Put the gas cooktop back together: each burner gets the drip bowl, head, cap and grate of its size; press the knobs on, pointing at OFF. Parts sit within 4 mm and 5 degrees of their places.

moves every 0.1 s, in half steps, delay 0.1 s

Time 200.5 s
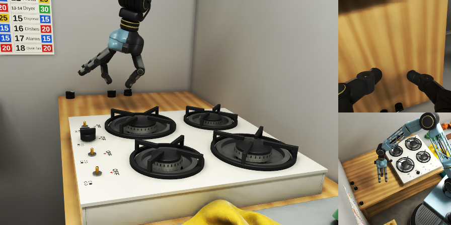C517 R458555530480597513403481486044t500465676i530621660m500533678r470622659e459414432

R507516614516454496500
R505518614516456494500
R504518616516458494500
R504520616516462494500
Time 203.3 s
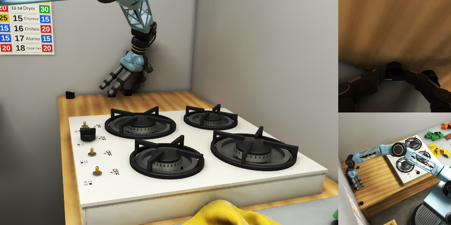C517 R458580600476595520428497431029t500473675i530616665m500524678r470614666e454474480

Rt500537482i500492505r500496503
Ri500494504r500496502
Ri500493504r500496503
R501496498i500493504r500496502
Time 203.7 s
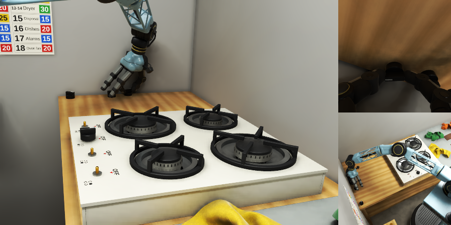C517 R458580600476595520428497431028t500473675i530607670m500525678r470608670e454474480

R502484492r500496502
R502468484i500494503r500499500
R507448460500504500500
R510434436500506500500i500496502
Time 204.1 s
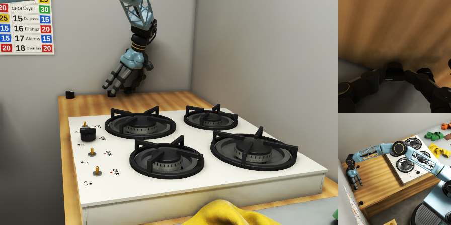C517 R458575597477595520427497431028t500473675i530600674m500525678r470601675e457467476

R511432410500506500500i500496502
R507440396500506500500
R505450387498508499500
R504458385498510501500
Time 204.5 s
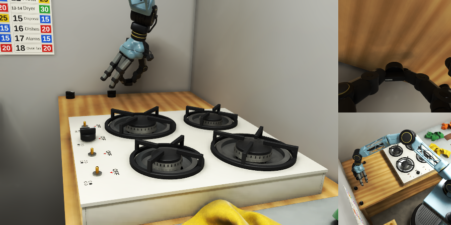C517 R460562577479595522424498435028t500473675i530596676m500525678r470601675e464445458

R503464382498510501500
R501470380498510501500
R501474380498510501500
R500478377498512501500
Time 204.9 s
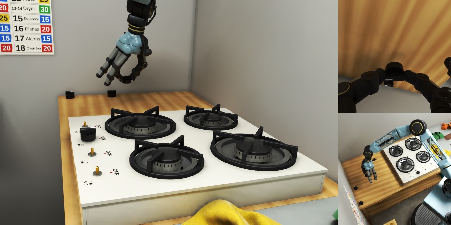C517 R461556553480595523419498441028t500473675i530596676m500524678r470601675e466428439

R500482377498512501500
R500484377498512501500
R499486379498512501500
R499490379499512502500
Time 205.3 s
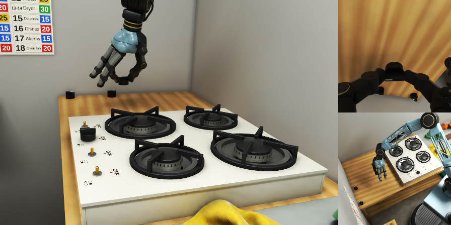C517 R461552528483595524414497449028t500473675i530596676m500524678r470601675e464414421

R497492379499512502500
R498492377498512501500
R497494379498512499500
R497496379498512499500
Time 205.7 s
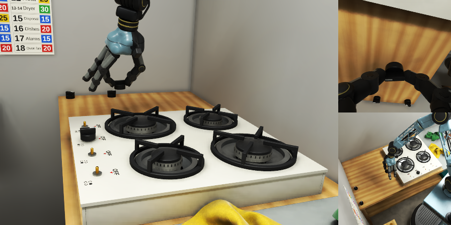C517 R461551503485595526410498457028t500473675i530596676m500524678r470601675e459403404

R498498377499512502500
R498498377499512502500
R497500379499512502500
R495502380499510502500
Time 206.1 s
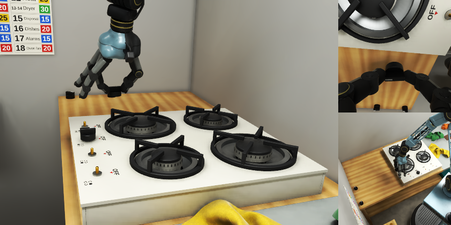C517 R460550478487595528406497465028t500473675i530596676m500524678r470601675e453396386

R494504382499510502500
R496504382499510502500
R497504387498510499500e461482426
R497506389498508499500e459482434
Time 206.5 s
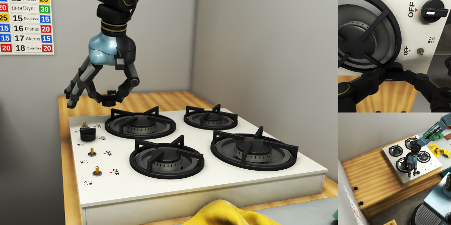C517 R460551454489595529404497472028t500473675i530596676m500524678r470601675e446392368

R496508391499506502500e461488433
R496510391499506502500e463496425
R497512387499506502500e464502421
R496514384
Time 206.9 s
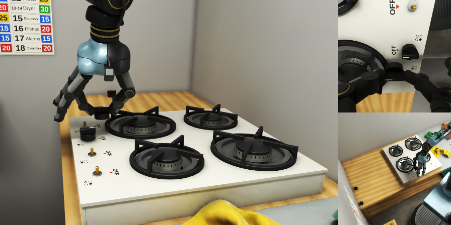C517 R459553432490595530403497476028t500473675i530596676m500524678r470601675e438391353

R496518391e468512416
R497518408e476522416
R499514439e485522437
R499508473e494512471
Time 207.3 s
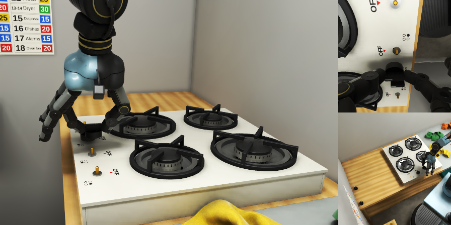C517 R459556413490595530403497477028t500473675i530596676m500524678r470601675e433395335

R501502496e499502498
Re500498506
hold
R501506496500498500500
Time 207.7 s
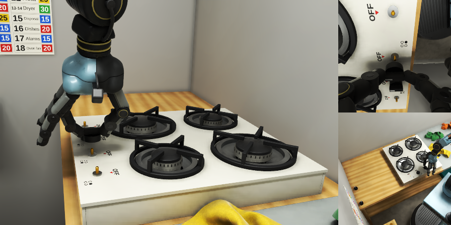C517 R459556412489595529403496477028t500473675i530596676m500524678r470601675e433395335

R503518490502492501500e519524478
R501524490501492502500e526534468
R502522494e522530475
R500516500e515518490
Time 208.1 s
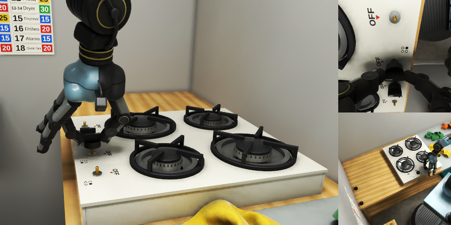C517 R459560410487595530404496473028t500473675i530596676m500524678r470601675e437401330

R499514502e514508502
R500512500
R500508500
hold
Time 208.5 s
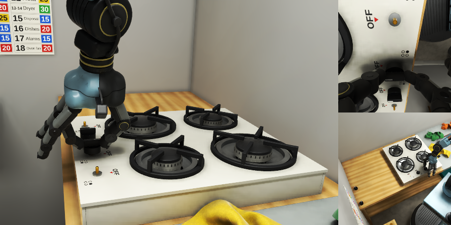C517 R459563410487595530404495473028t500473675i530596676m500525678r470601675e439402330

hold
hold
R500508500
R499516502
R499522502
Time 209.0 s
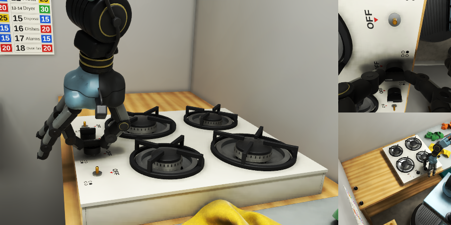C517 R459564410487595530404496473028t500473675i530596676m500525678r470601675e440403331

R499524504
R499524504
R499522504500500500500
hold
